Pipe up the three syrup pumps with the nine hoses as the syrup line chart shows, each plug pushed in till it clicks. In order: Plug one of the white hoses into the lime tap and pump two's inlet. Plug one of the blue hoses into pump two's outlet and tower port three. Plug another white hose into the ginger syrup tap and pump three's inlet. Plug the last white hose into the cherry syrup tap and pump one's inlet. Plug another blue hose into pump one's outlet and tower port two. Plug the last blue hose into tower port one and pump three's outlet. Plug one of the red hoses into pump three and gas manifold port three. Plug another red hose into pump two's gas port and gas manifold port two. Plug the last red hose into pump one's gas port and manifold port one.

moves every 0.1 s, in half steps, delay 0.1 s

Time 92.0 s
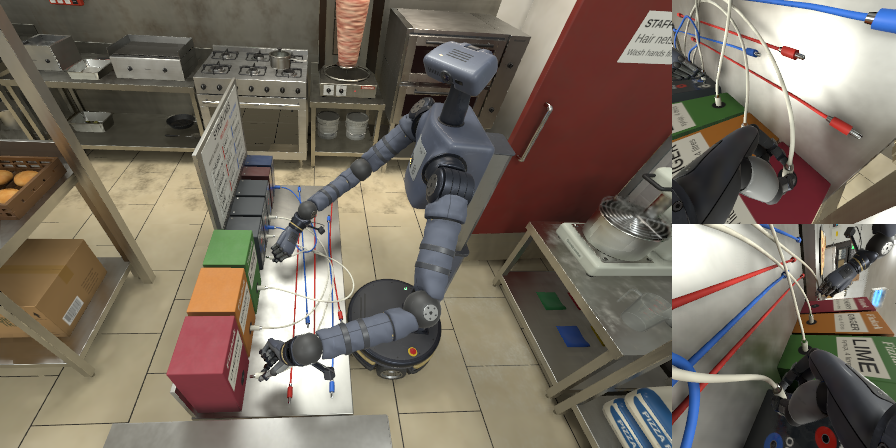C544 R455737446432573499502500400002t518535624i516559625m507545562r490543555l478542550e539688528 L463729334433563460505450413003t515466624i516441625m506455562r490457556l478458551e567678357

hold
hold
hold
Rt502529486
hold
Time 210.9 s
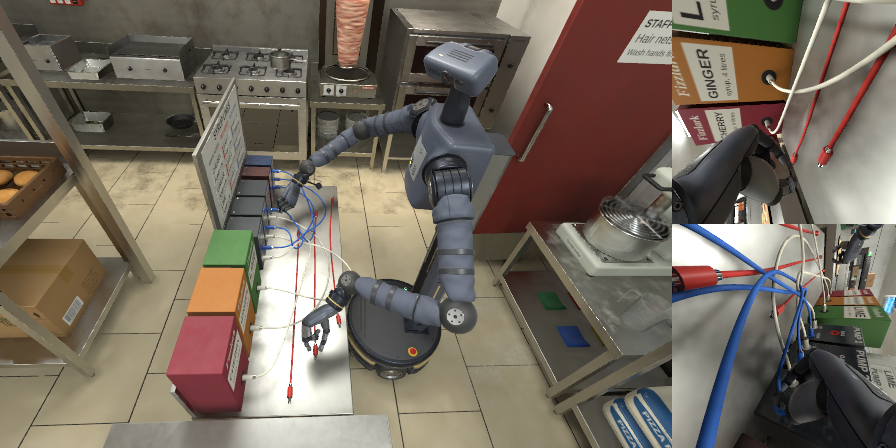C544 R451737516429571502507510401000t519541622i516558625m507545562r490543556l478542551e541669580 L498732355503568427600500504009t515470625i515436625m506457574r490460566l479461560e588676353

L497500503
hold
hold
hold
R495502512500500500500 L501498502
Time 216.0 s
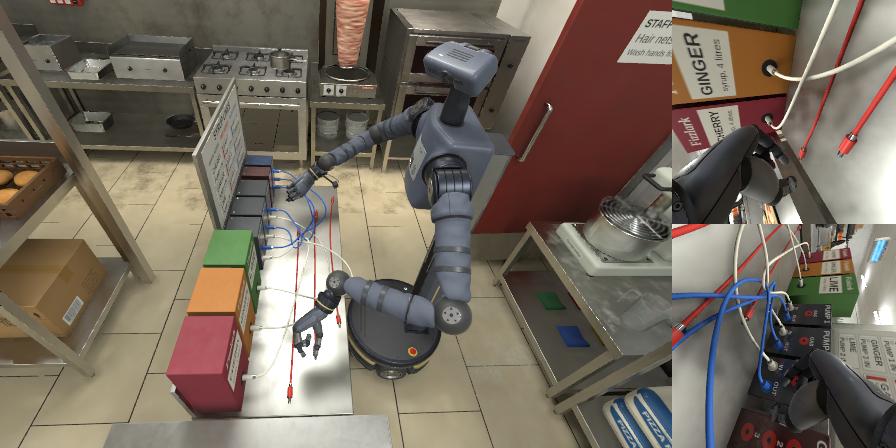C544 R463722521429567522469498405016t515525625i515569625m506543574r490540566l479539560e562679587 L493725347513568427599484504009t515470625i515436625m506457574r490460566l479461560e581671349

R505480503492536507500 L481492469501500492500
R505482503492536507500 L483496468500500494500
R508484503493536504500 L484498469
R508488503494536502500 L484500469501500502500
R507498505497536503500 L484506469501500504500
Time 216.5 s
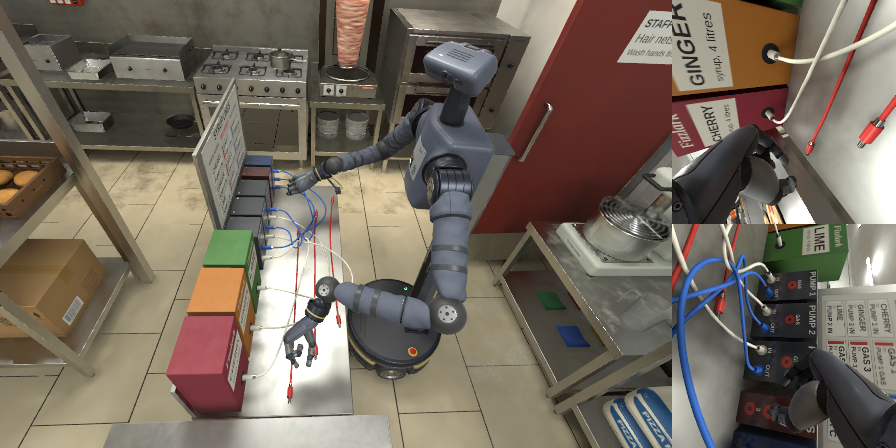C544 R466717523437567539439488421016t515525625i515569625m506543574r490540566l479539560e571693575 L489724339518566427597478504009t515470625i515436625m506457574r490460566l479461560e577668348

R507508505500536500500 L485510471499500508500
R505518503502536496500 L486512472499500511500
R505524503503536495500 L488514474499500511500
R505526503503536495500 L489516475499500511500
R507526505505536493500 L490516479500502513500
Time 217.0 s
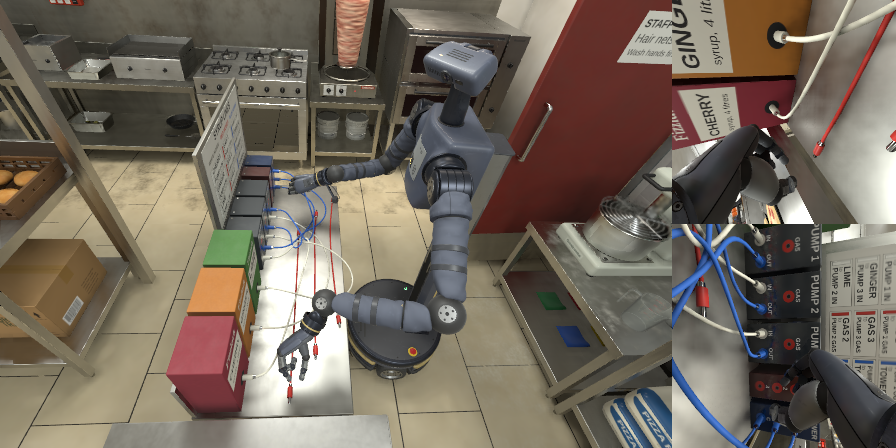C544 R468720526455568557416489447016t515525625i515569625m506543574r490540566l479539560e573702558 L485726331513568428599485504009t515470625i515436625m506457574r490460566l479461560e577669349

R505528506503534492500e485510449 L493514482499502511500
R505528506503534492500e471498469 L493514482499500511500
R505528506505536493500e463492479 L493510485499500511500
R504528507503536495500e463492479 L494510487499500508500
R504524507502530493500e472494477 L494510490500500506500
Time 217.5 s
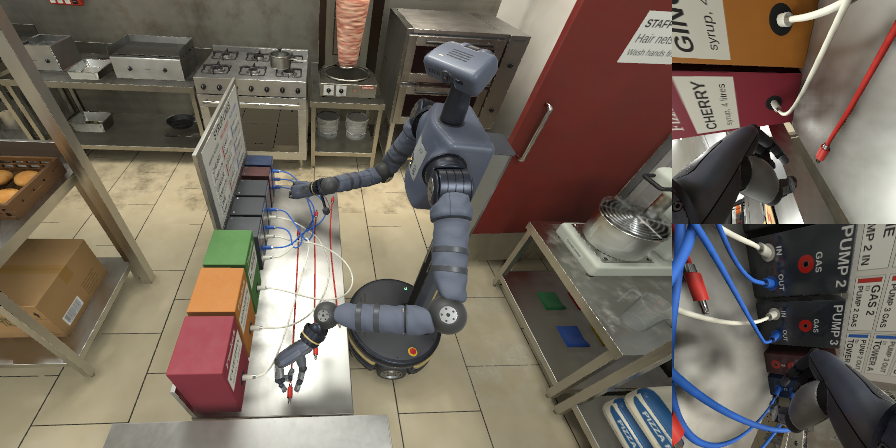C544 R471728528481568570403496478016t515525625i515569625m506543574r490540566l479539560e567703547 L482730325506568427600496504009t515470625i515436625m506457574r490460566l479461560e579671350

R504518505502522496500 L494508490500500506500
R503510503502514499500
hold
hold
R500500500
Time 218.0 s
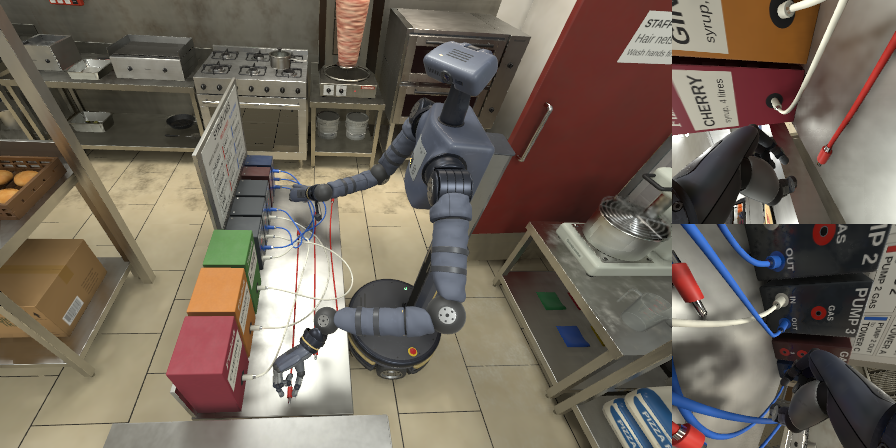C544 R472732529497568573400499496016t515525625i515569625m506543574r490540566l479539560e563703542 L481732323503569427600499504009t515470625i515436625m506457574r490460566l479461560e579673351

hold
hold
L502500499
hold
hold
L499520508
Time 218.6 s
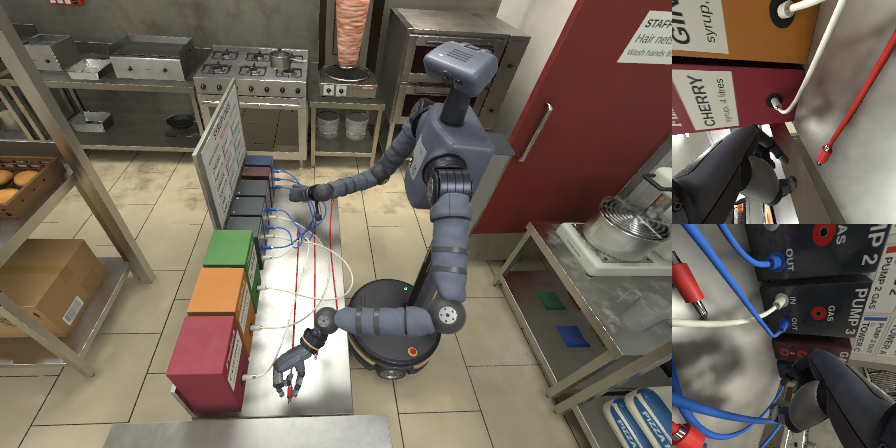C544 R472732529497568573400499496016t515525625i515569625m506543574r490540566l479539560e563703542 L481732323503568427600499504009t515470625i515436625m506457574r490460566l479461560e579673351

L500544516
L501554520
L500550518500500503500
L500538518
L500524518
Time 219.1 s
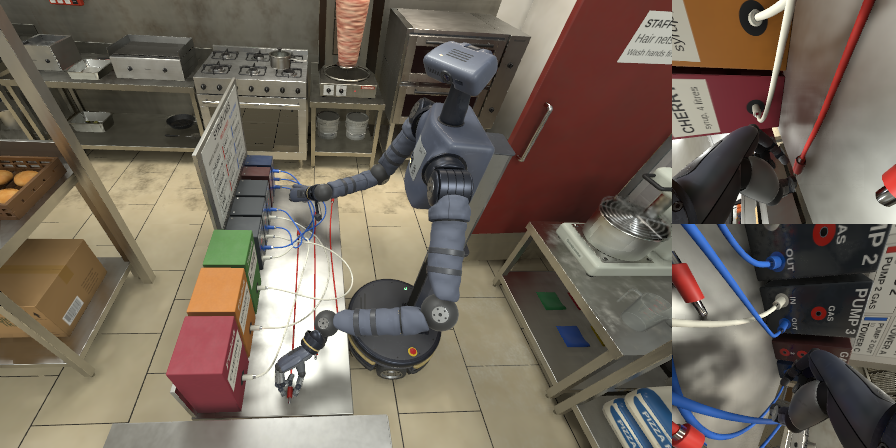C544 R472732529497568573400499496016t515525625i515569625m506543574r490540566l479539560e563703542 L481744327503569427600500504009t515470625i515436625m506457574r490460566l479461560e579680356

L500514513
L501510507
L500506503
hold
hold
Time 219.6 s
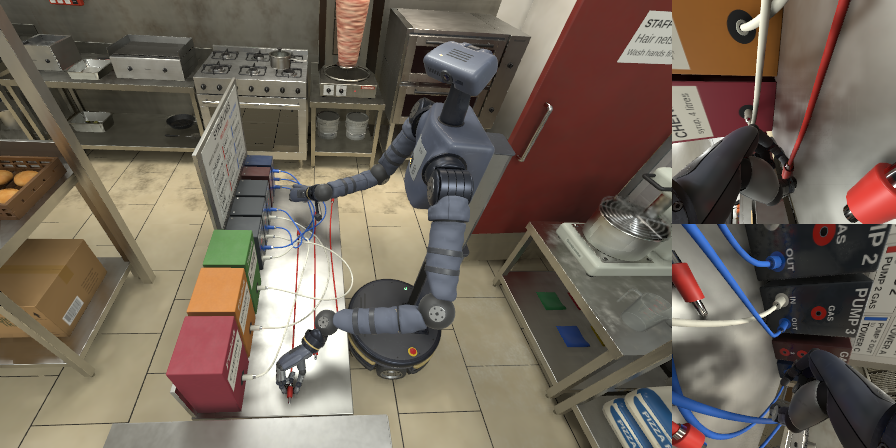C544 R472732529497568573400499496016t515525625i515569625m506543574r490540566l479539560e563703542 L481747330502568427600500504009t514470625i515436625m506457574r490460566l479461560e578683359

Lt501494500i500503501
hold
Lt500494500i500505500
Li501508500
Lt501489496i502513496m500500499r500500499l500499499
Lt503479492i504522491m500500497r500500497l500500497
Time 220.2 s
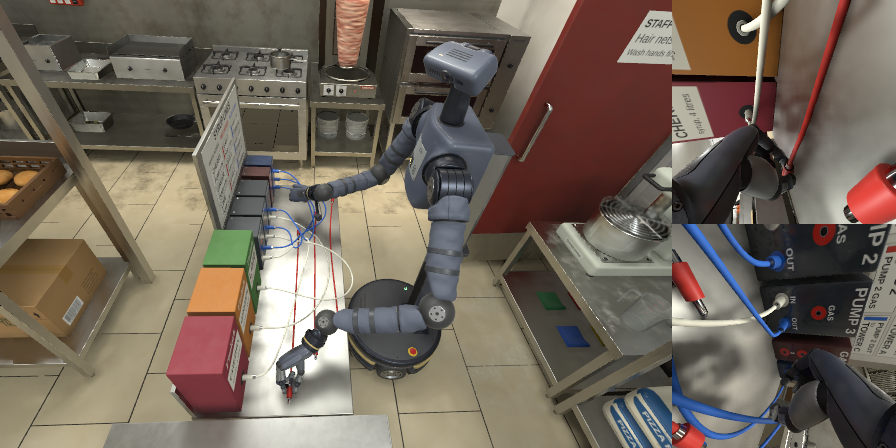C544 R472732529497568573400499496016t515525625i515569625m506543574r490540566l479539560e563703542 L481747330502568427600501504004t514466625i515439627m506457574r490460566l479461560e578683359

Lt504468485i506530484l501500497
Lt504472488i506527487m500500497r500500497l501500497
Lt504470486i506530485m500500497r500500497l501499497
Lt504473488i505527487m500500497r500500497
Lt503481493i504519492m500500497r500500497l500500498
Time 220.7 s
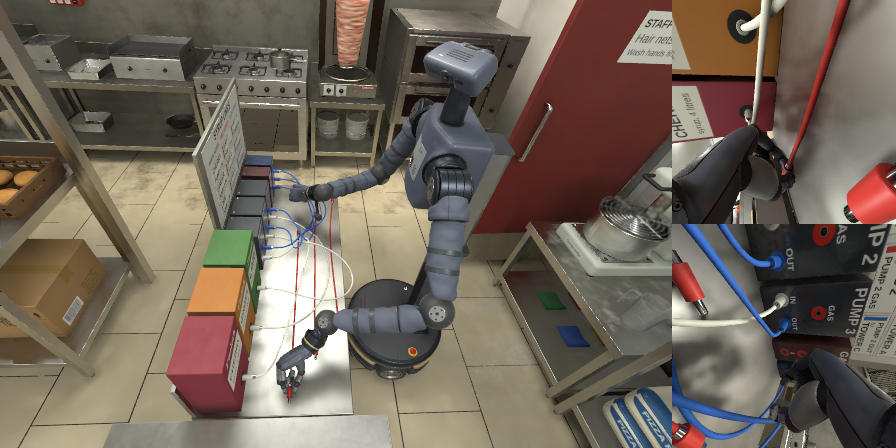C544 R472732529497568573400499496016t515525625i515569625m506543574r490540566l479539560e563703542 L481747330502568427600501504001t515465624i516440626m506456570r490460561l479460555e578683359

Lt503480493i504520492m500500497r500500497l500500498
Lt503477491i503523490m500500497l500500498
Lt503474489i503527488m500500497r500499498l500499498
Lt504472487i501529485m500500497
L502508511t507471486i501530484r500499499l500499499
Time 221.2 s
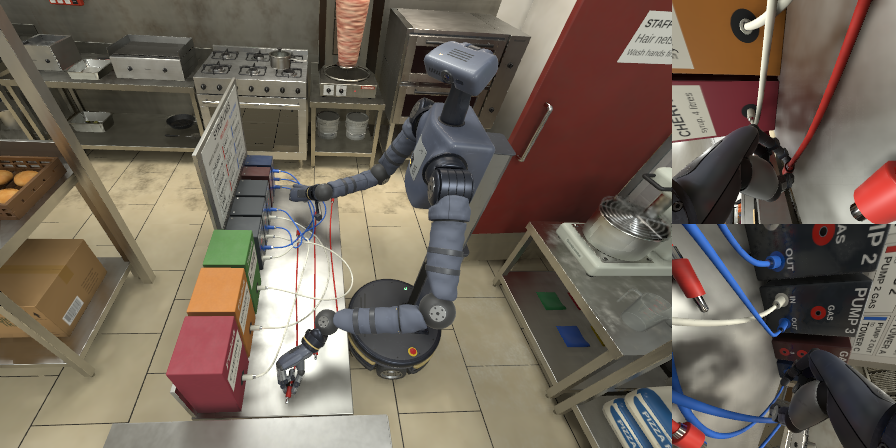C544 R472732529496568573400499496016t515525625i515569625m506543574r490540566l479539560e563703542 L481746330502568427600501504001t512464624i519440626m506456565r490460558l479460552e578683359

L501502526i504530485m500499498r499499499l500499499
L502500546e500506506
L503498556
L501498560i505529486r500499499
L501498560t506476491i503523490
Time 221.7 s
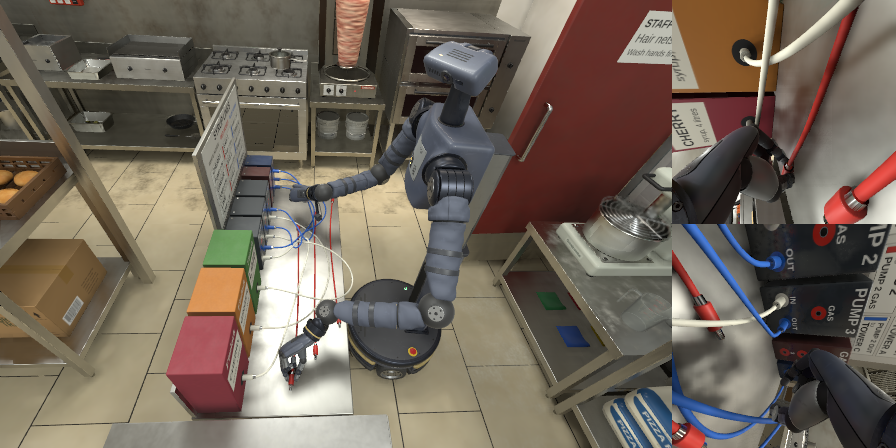C544 R472732529497568573400499496016t515525625i515569625m506543574r490540566l479539560e563703542 L481746340502568427600501504002t514464624i516440626m506455563r490459557l478459551e579684360

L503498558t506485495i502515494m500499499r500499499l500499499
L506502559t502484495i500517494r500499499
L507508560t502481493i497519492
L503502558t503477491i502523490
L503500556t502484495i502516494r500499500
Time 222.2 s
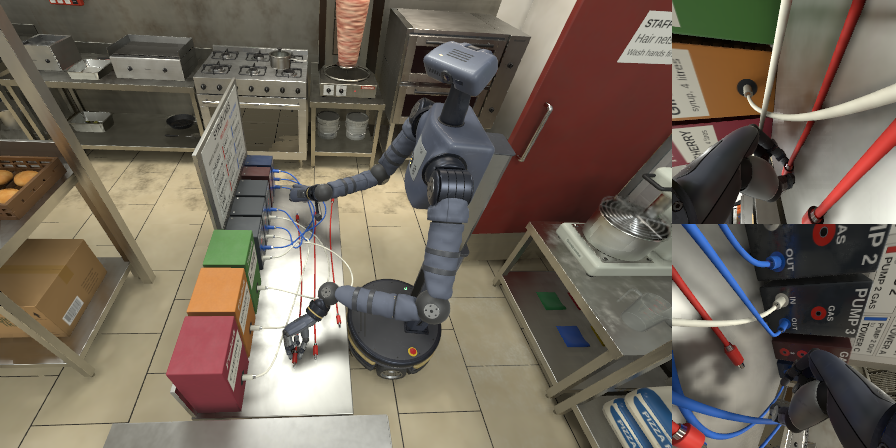C544 R472732529497568573400499496016t515525625i515569625m506543574r490540566l479539560e563703542 L482747356502569427600501504003t514465624i516440626m506454562r490457555l478458550e579690366

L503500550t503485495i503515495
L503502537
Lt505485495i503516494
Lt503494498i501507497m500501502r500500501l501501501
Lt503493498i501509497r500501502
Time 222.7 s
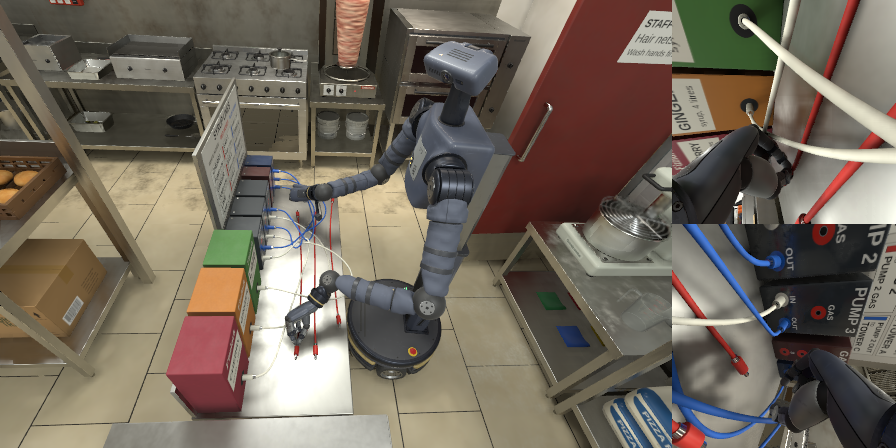C544 R472732529496568573400499496016t515525625i515569625m506543574r490540566l479539560e563703542 L483746366502568427600501504000t513457622i517448624m506454562r490457556l478458550e578694371

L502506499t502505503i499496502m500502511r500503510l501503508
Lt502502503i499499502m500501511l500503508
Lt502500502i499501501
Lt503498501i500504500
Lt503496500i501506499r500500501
